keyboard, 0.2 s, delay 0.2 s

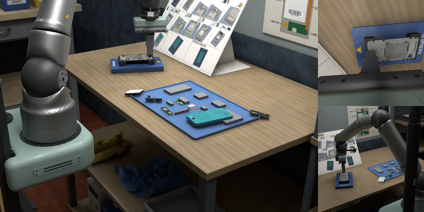R -32 470 1498, 0 100 -2, -99 0 -14, 0. Camera 531, 0 42 91, 100 0 0

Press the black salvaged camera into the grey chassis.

> f4 z2
